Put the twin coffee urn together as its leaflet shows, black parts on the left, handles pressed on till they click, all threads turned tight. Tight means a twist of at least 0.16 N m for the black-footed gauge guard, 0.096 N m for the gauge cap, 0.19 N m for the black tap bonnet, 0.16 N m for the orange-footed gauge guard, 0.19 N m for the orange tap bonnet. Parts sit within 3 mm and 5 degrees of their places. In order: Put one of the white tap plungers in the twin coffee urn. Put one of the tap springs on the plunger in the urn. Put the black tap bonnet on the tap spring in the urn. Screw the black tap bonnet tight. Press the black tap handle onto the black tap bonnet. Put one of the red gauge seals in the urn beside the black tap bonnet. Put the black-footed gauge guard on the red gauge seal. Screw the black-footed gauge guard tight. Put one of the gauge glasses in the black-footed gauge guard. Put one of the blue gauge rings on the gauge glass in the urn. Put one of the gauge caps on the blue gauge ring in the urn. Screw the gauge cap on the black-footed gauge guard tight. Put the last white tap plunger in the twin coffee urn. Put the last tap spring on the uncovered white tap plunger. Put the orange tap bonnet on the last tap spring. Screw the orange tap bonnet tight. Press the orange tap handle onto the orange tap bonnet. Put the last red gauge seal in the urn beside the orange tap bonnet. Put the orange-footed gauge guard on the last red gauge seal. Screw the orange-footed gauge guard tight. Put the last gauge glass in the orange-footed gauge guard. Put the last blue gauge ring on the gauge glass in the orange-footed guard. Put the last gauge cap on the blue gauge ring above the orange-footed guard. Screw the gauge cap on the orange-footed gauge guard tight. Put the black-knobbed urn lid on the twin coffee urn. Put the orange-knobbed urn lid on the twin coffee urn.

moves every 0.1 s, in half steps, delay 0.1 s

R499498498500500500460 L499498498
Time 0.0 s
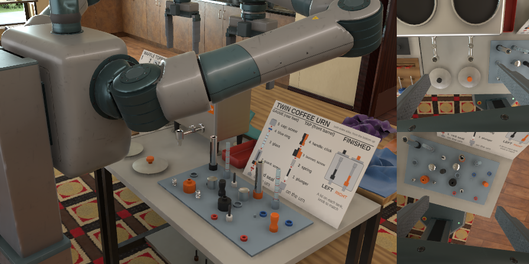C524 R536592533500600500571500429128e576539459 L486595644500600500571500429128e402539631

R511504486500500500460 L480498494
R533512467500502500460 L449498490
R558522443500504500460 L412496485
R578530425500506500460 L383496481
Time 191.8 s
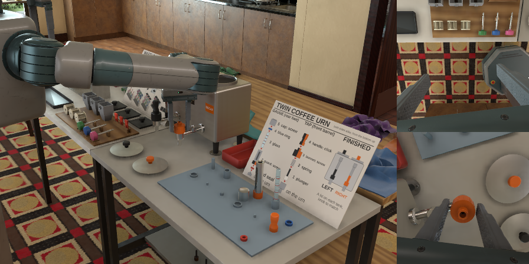C524 R483671630500600499410500457052e503590548 L337595702500600500571500430128e259558688

R501498497500354500500
R499498498500354500500
R499498498500352500500
R499498498500352500500e501484506
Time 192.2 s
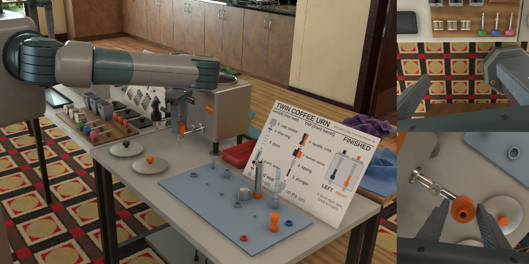C524 R483671630501600500473500404052e503588548 L337595702500600500571500430128e259558688

R499498498500352500500
R501498497500352500500
R499498498503352501500
R501498497501356502500
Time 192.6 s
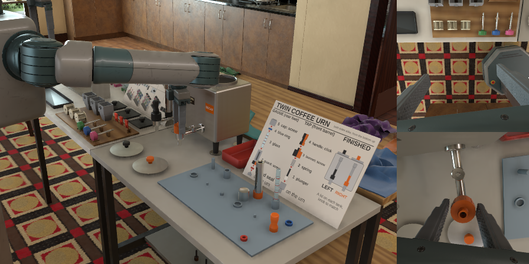C524 R483671630501600500546500411052e503586549 L337595702500600500571500430128e259559688

R500498496500392500500
R501498497500438500500
hold
R499498498
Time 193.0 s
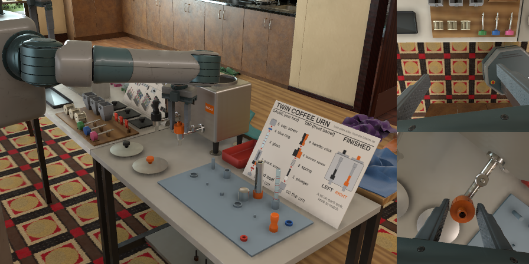C524 R483671630500600501591501459052e503585548 L338595702500600500571500430128e259559688

hold
hold
R499498498502500499460
R499498498502500499460
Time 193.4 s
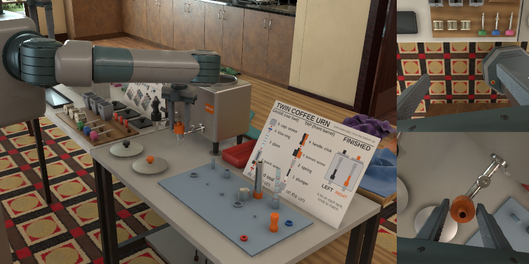C524 R483671630500600501592501462044e503585548 L337595702500600500571500430128e259559688

R501498497500500500460
R500498496500500500490
R500498496500518500490
R500498496500560500490
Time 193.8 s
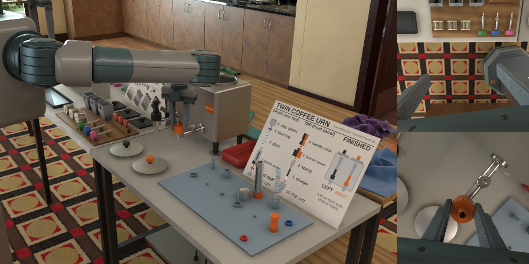C524 R483671630500600501592501461042e503585548 L337595702500600500571500430128e259559688

R500498496500604500500e498502505
R500500496500632500500
R498500496500644500500
R498498496498646501500
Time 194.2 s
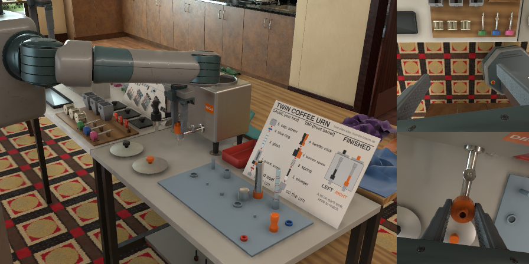C524 R483671630501600501547500412042e503586548 L337595702500600500571500430128e259559688

R498498496498648501500
R498498496498648501500
R498498496498648501500
R499498498498648501500
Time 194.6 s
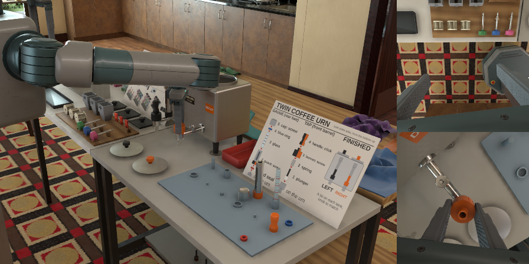C524 R483671630501600500464500407042e503589548 L338595702500600500571500430128e259559688

R499498498499648503500
R499498498499648503500e497510503
R499498498501648502500
R499498498501648502500
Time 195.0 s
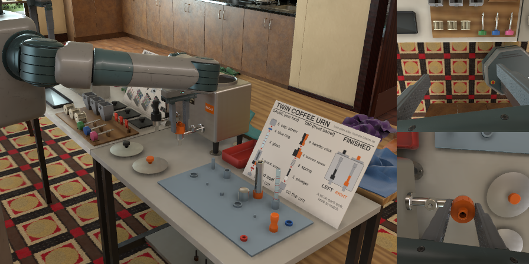C524 R483671630500600499406500466042e503591548 L337595702500600500571500430128e259559688

R499498498501648502500
R499498498501648502500
R499498498501648502500
R499498498501648502500
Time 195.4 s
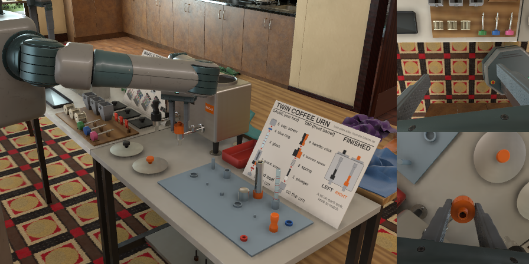C524 R483671630500600499408500539042e502593548 L337595702500600500571500430128e259559688

R500498500501648502500
R500498500501648502500e497518497
R500498500501648502500
R502498499501648502500
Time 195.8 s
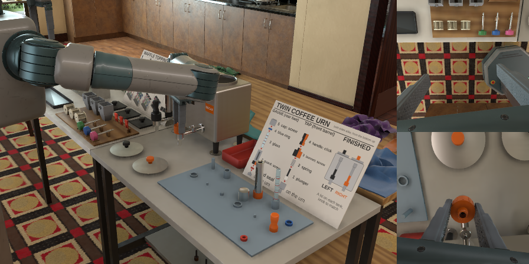C524 R483671630499600499469500595042e502596547 L337595702500600500571500430128e259559688

R502498499501648502500
R501498497501634502500
R501498497500590500500
R501498497502532499510e500498500
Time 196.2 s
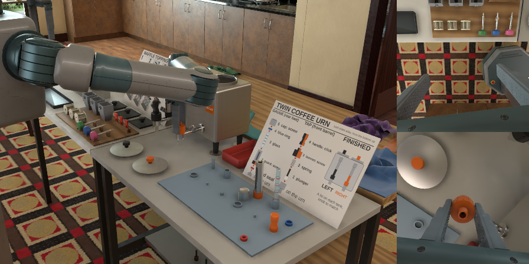C524 R483671630499600500552501585042e501600546 L337595702500600500571500430128e259559688

R501498497502460499500
R501498497500404500500
R498500496500370500500
R498498496500356500500
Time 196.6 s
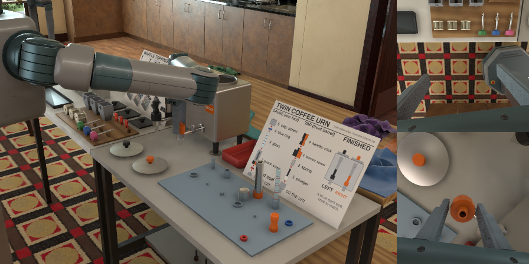C524 R483671630499600500516500599052e502598547 L338595702500600500571500430128e259558688

R498498496500354500500
R499496498503352501500
R501498497501352502500
R501498497500352500500
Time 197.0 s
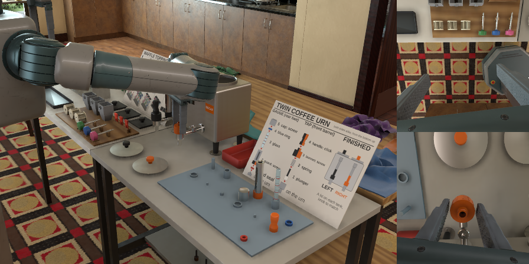C524 R483671630499600499445500583052e502595547 L337595702500600500571500430128e259558688

R501498497502352499500
R499498498502352499500e502480505
R498498496502352499500
R500498496500354500500
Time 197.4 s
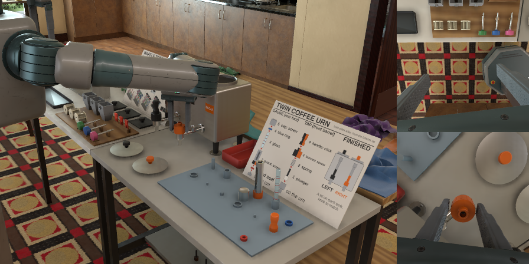C524 R483671630500600499400500502052e503592548 L337595702500600500571500430128e259559688

R501498497500354500500
R501500497500352500500
R499498498500352500500
R499498498500352500500
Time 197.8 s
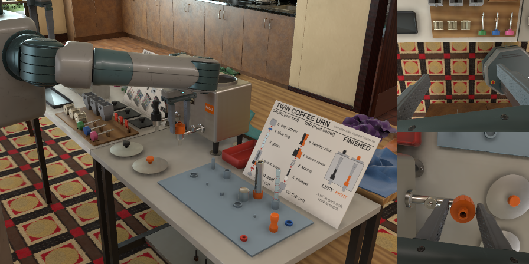C524 R483671630500600499425500434052e503590548 L337595702500600500571500430128e259559688

R501498497500352500500
R501498497500352500500
R501498497500352500500e501484506
R499498498500354500500
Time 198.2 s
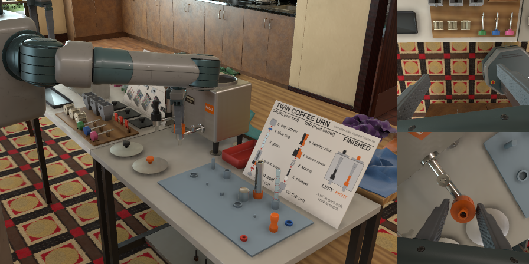C524 R483671630501600500512500401052e503588548 L337595702500600500571500430128e259559688

R499498498500354500500
R499498498500352500500
R500498496500362500500
R500498496500404500500
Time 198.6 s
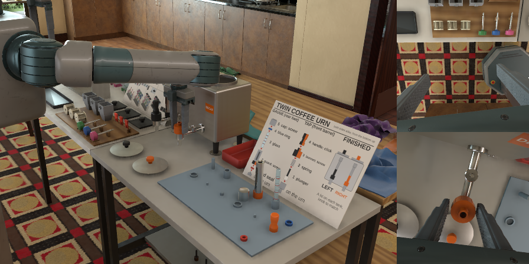C524 R483671630500600500576500435052e503586549 L337595702500600500571500430128e259559688

hold
R499498498
hold
hold
